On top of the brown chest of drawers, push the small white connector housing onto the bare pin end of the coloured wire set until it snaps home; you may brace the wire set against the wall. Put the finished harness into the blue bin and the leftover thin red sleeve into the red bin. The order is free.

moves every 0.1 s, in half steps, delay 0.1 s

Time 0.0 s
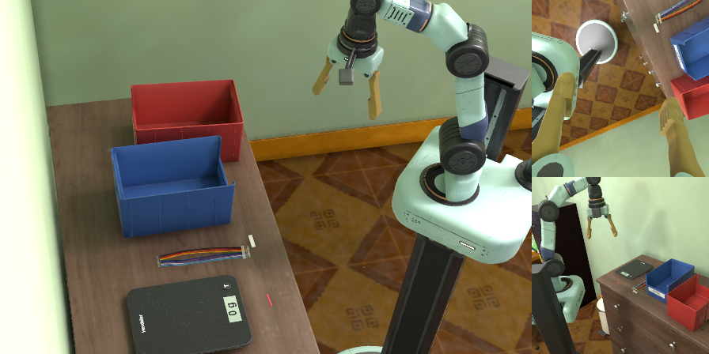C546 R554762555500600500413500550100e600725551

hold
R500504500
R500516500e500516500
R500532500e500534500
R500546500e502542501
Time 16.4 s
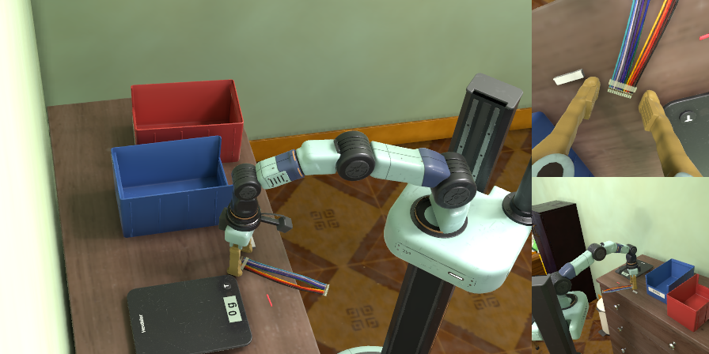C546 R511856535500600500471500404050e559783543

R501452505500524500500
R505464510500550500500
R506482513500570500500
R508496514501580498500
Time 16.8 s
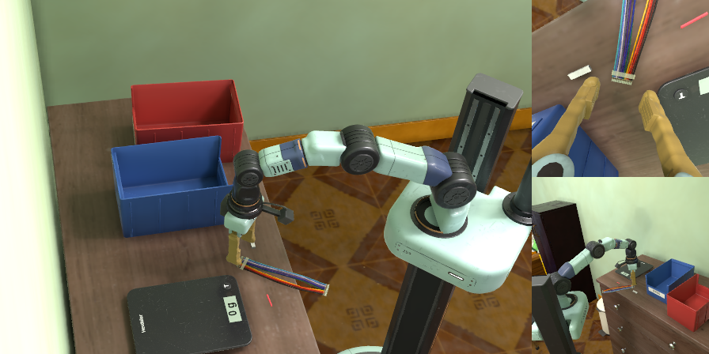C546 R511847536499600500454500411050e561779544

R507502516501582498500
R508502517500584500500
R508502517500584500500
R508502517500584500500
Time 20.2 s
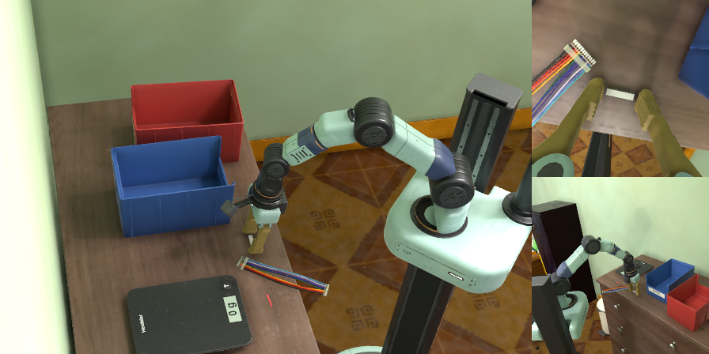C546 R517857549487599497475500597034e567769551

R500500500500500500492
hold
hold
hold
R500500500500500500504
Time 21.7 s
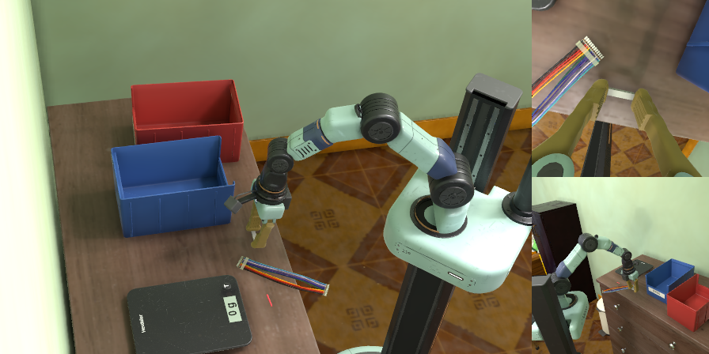C546 R519851548487599496471500596030e570766551

R547476470508430491500
R548486468509420489500
R548492468507416488500
R548496468507414488500
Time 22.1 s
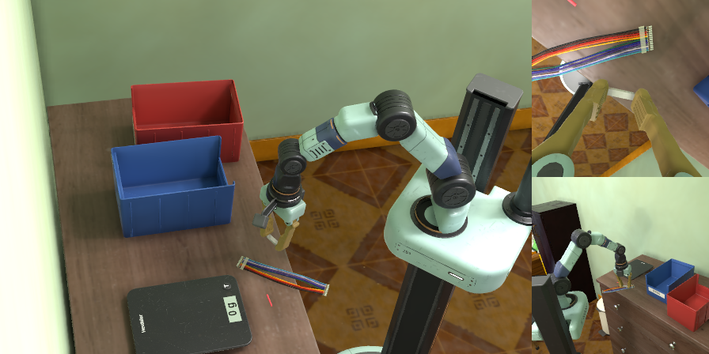C546 R530846541496600498422498562030e576760547

R547498470504414493500
R547498470502414497500
R547498470501414498500
R545500469499414497500
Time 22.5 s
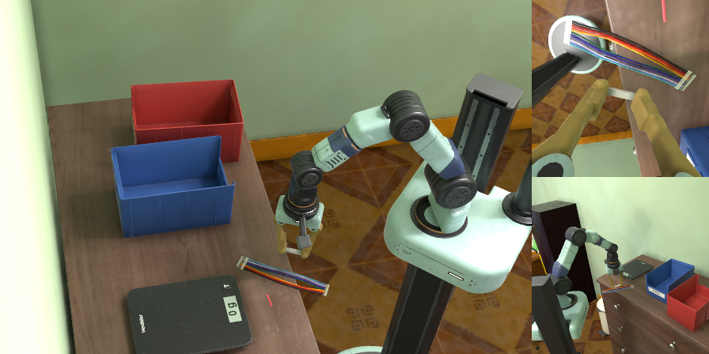C546 R539845535499600501401499511030e579758544

R545504469496414495500
R545510469491416492500
R545516469487418487500
R543518472484420483500
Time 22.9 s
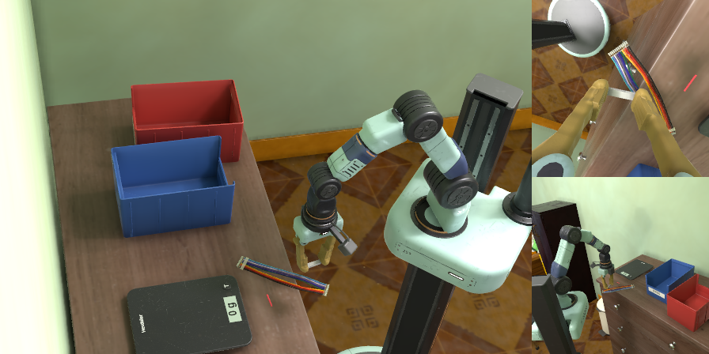C546 R549847528504600498414502450030e584755542

R539518475484424483500
R535518477484432483500
R529516480488444485500
R525512482491454488500
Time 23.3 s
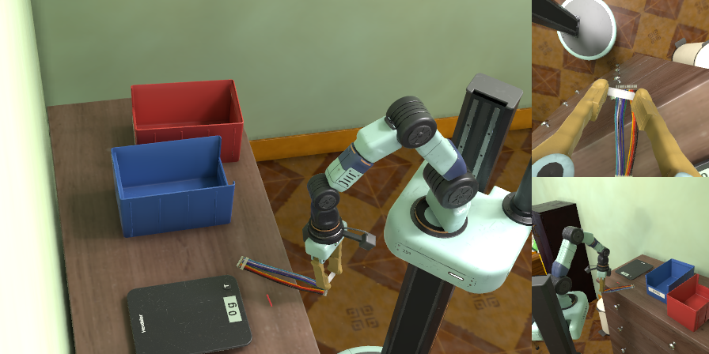C546 R557851523518598493451503413030e581757540

R519508488492464490500
R514506492494476494500
R507504497497488498500
R503500499498496499500
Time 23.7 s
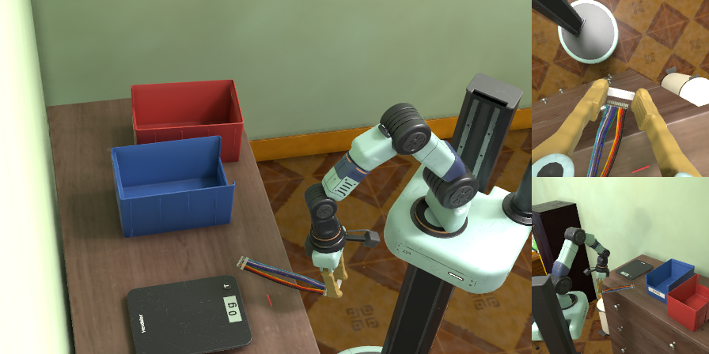C546 R561852520526596493473501404030e579759538

R500500500
hold
R497502501
R493510500500502500500
R488520500500504500500
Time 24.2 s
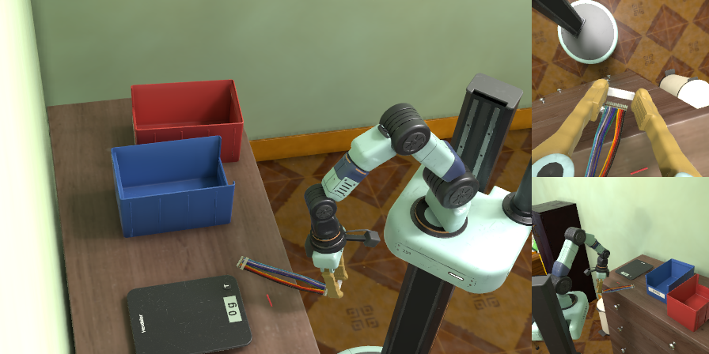C546 R560853520526596493474500403030e578760538

R486520501
R487514502
hold
R499502502
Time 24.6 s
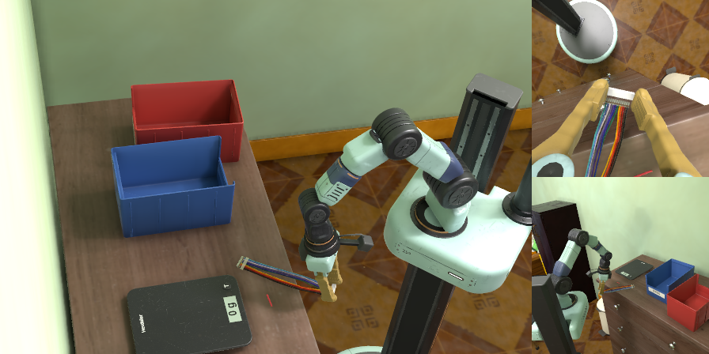C546 R558856520526596493472500404030e575763537

hold
hold
R496500500
R493500500
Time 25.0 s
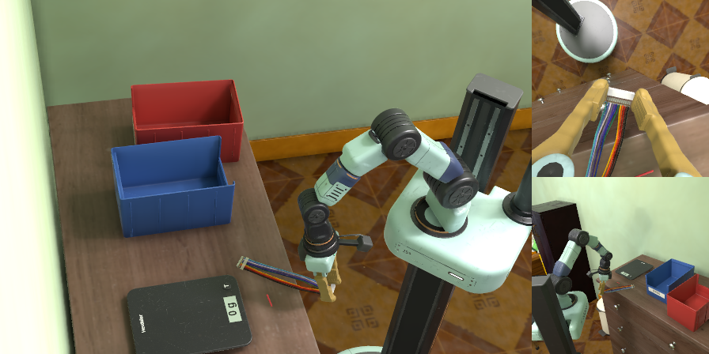C546 R558857520526596493472500404030e575763537

R495502501
R497502501
R497502501
R499502502501500503500
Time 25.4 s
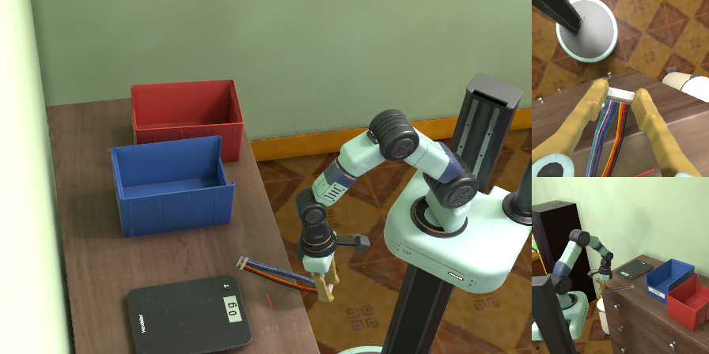C546 R557857521526596493472500404030e574763537

R500502500502500508500
R500500500503500514500
R499500502506500518500
R497498501506500518500
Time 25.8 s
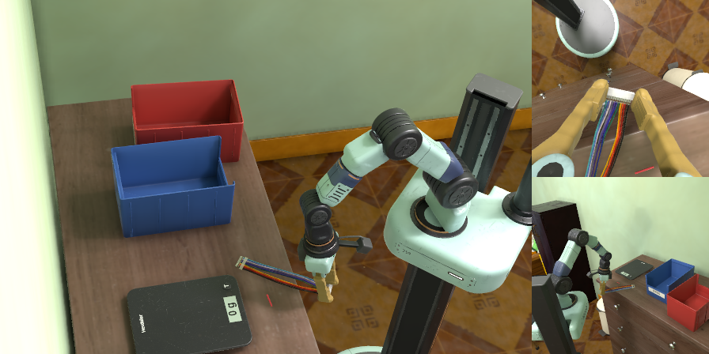C546 R556857521520598494472500404030e576762537

R496498500503500514500
R496500500501500510500
hold
hold
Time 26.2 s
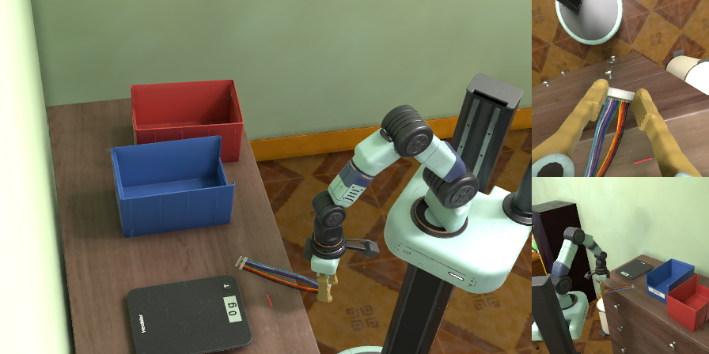C546 R556857521510599497472500404030e579759536

hold
R502500501500500496500
R504500500497500489500
R504498500496500484500
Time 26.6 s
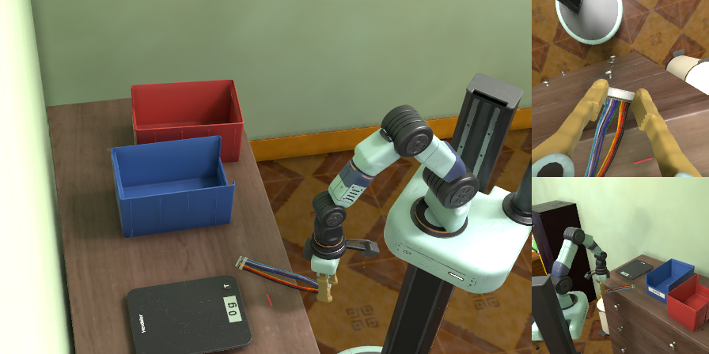C546 R556857521513599496472500404030e579760537

R504498500496500484500
R504498498496500484500
R504498498497500486500
R503498499498500492500
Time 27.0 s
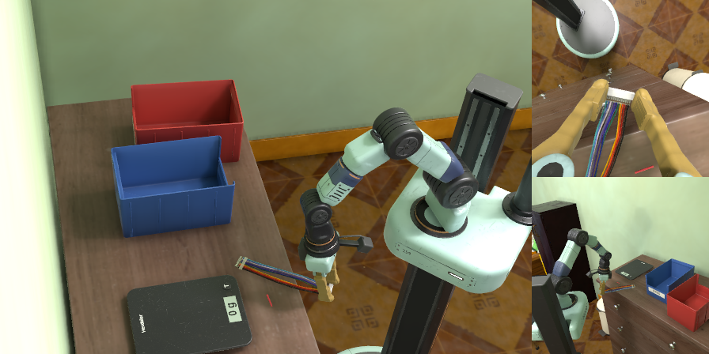C546 R557857521524597493472500404030e576762537

hold
R500500500
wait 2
R497502501
R493502503
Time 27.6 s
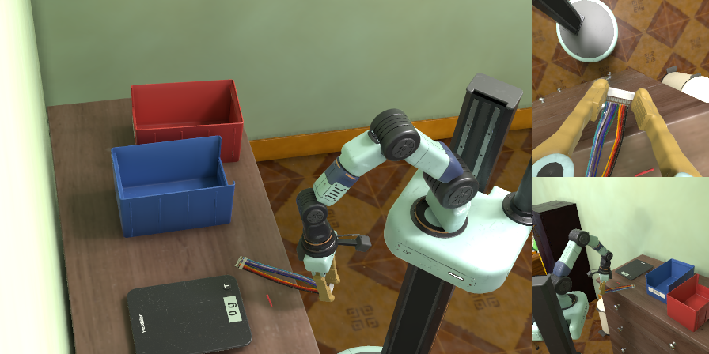C546 R557857521526596493472500404030e575763537

R493502503
R497502501500498500500
R500504500
hold
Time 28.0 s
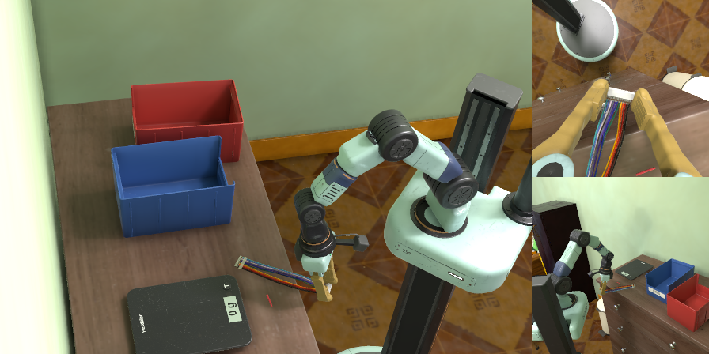C546 R556857521526596493473500404030e574764537

R499500502502500508500
R497500501504500516500
R497500501505500519500
R498498499504500516500
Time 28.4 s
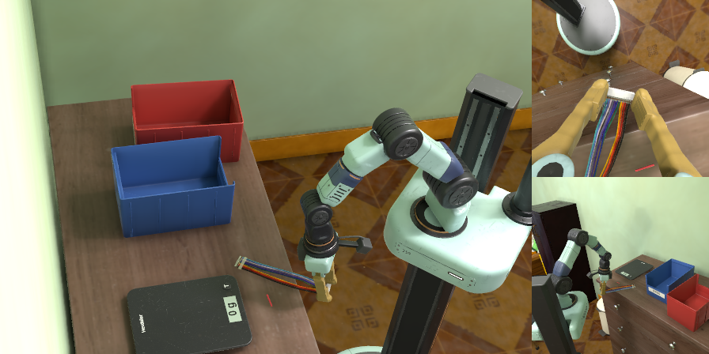C546 R556857521518598495473500404030e576762537

R497498501503500514500
R497500501501500510500
R497500501501500505500
hold
